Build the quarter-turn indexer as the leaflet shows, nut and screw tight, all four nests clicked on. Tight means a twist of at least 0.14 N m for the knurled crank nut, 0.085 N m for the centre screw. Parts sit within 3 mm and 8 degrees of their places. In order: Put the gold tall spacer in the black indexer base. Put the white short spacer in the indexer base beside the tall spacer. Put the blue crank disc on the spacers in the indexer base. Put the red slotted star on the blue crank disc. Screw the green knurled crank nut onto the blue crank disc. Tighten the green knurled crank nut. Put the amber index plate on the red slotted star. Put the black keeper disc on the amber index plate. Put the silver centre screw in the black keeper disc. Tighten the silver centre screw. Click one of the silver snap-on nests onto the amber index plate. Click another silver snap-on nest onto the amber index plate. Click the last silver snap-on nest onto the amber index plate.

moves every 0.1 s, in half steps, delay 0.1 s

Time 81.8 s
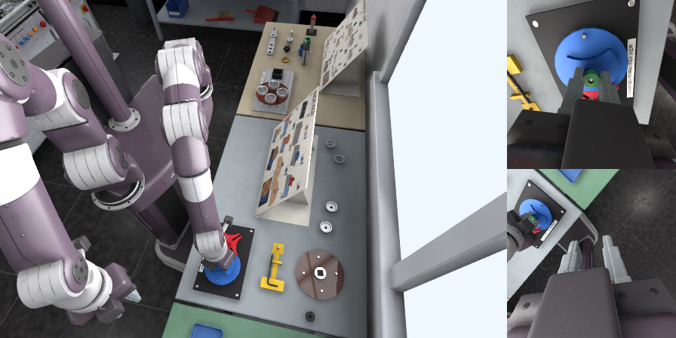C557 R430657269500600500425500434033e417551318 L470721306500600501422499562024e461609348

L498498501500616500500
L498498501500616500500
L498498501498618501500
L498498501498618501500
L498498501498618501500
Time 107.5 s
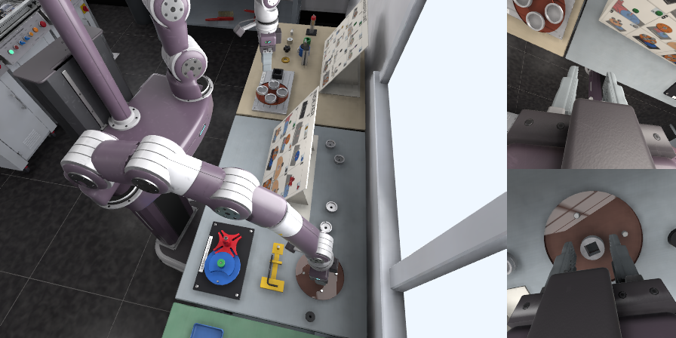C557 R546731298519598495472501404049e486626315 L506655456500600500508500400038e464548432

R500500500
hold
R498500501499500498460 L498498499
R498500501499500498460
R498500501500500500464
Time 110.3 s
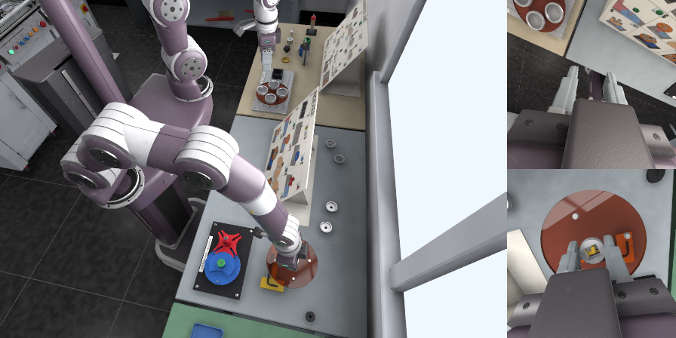C557 R520711304518598495474500403035e478596316 L506655456499600500508500400038e464548432

R397462524
R396472529501502502500
R394486536499508498500e446468521 Le500502500
R398500543499514498500e442486531 Le500504500
R399510549499520498500e449496535
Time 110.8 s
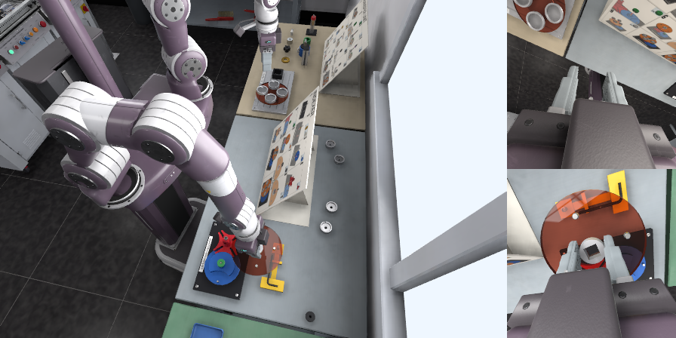C557 R494704312518598495471500404035e465582320 L506655456499600500508500400038e464548432

R402514550499522498500
R409514548499522496500
R442508531499516498500
hold
hold
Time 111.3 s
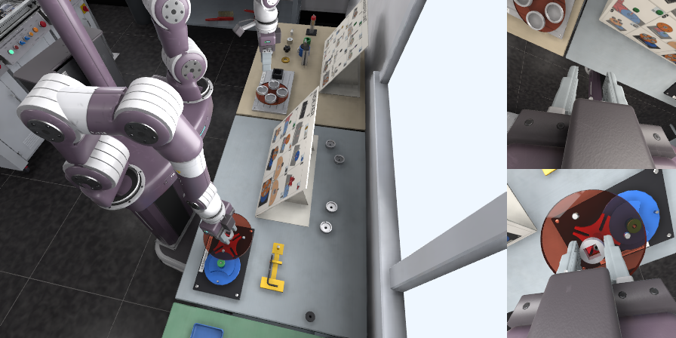C557 R474707323519598490455500411035e456582329 L506655456500600500508500400038e464548431

hold
hold
hold
R498500501
hold
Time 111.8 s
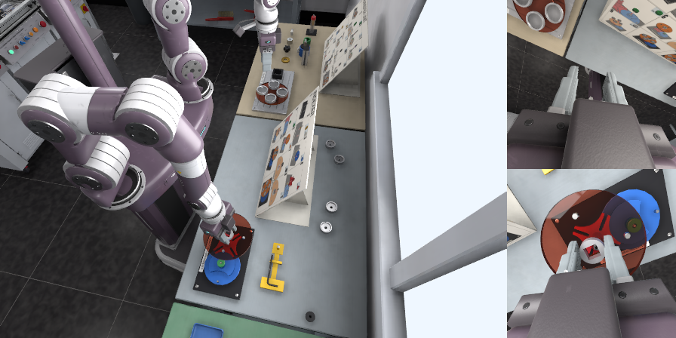C557 R475707322519598491455500411035e456582329 L506655456500600500508500400038e464548431

R500500500
hold
hold
R490502494
R483506492502500499500
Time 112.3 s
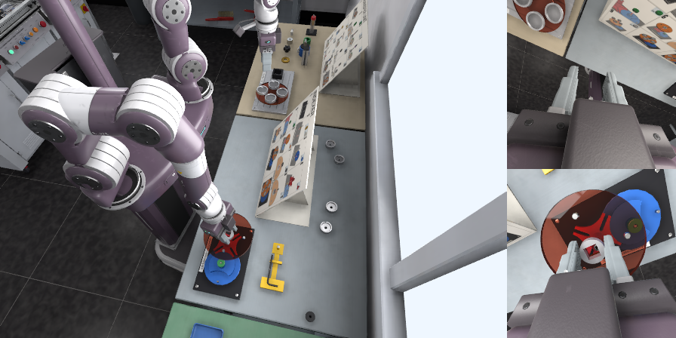C557 R474708322519598491455500411035e456582329 L506655456500600500508500400038e464548431

R488510495507500502500
R496512495510500506500
R501512496510500508500
R501510496510500508500
R499508496
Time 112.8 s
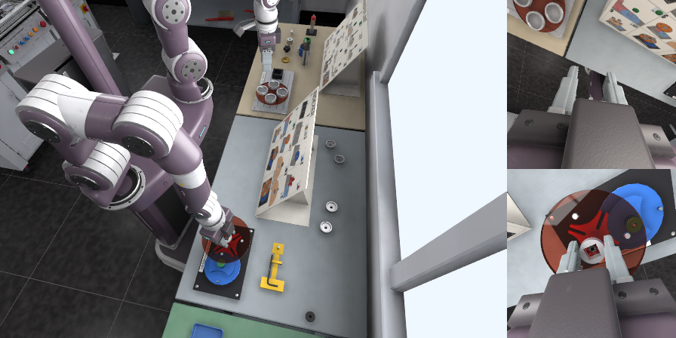C557 R473711321515599498455504411035e455585325 L506655456500600500508500400038e464548431

R499506498
R497502503
R493500506500500500500
R493500506
R495500505
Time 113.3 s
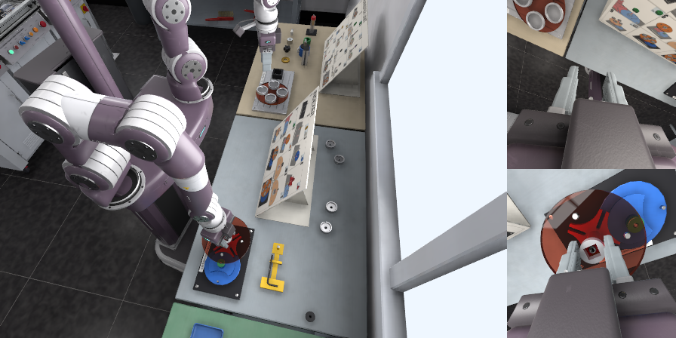C557 R473712321513599499455505411035e456586324 L506655456500600500508500400038e464548431

R497500503
hold
R497502503497500497500
R497502503492500494500e478508519 Le500498500
R499500502490500492500
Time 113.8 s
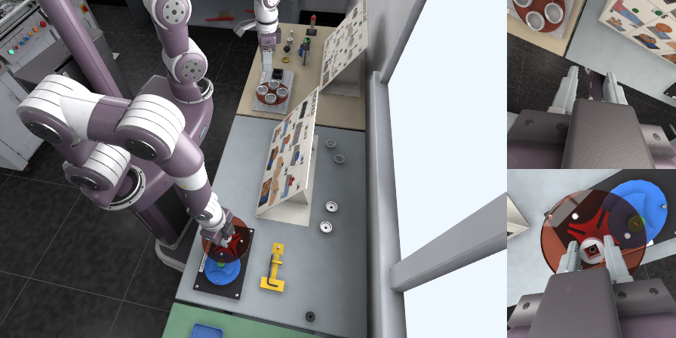C557 R473713322515599497455504411035e455587325 L506655456499600500508500400038e464548431

R498498501490500492500
R499500498493500496500
R501502496
hold
R499500498
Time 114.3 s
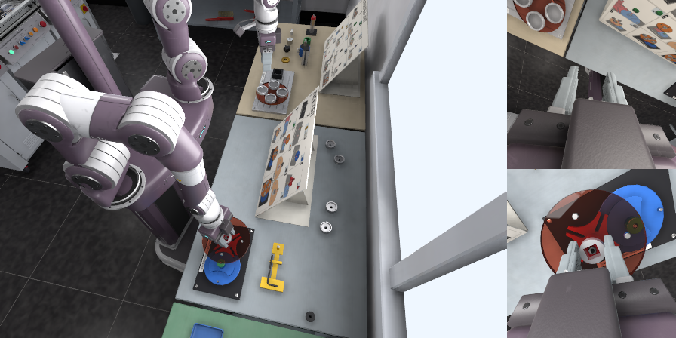C557 R473714322519598491455500411035e455588328 L506655456500600500508500400038e464548431

hold
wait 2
R498506499
R498512499
R498512499
R498510499
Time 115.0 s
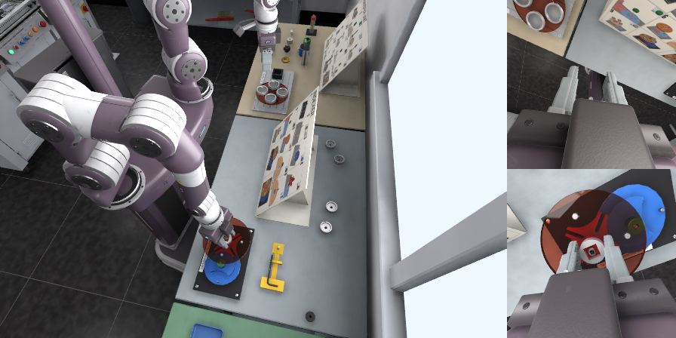C557 R473715322519598491455500411035e456589328 L506655456500600500508500400038e464548431

hold
hold
hold
R498502499501500502514
R498500499
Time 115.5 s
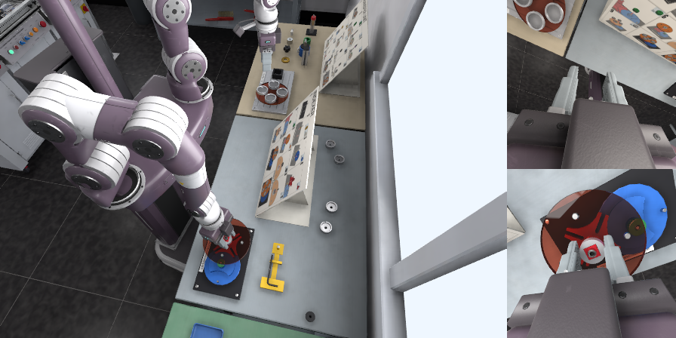C557 R473716322519598491455500411035e456590328 L506655456500600500508500400038e464548431

R498498499500500500500
hold
hold
hold
R500500500
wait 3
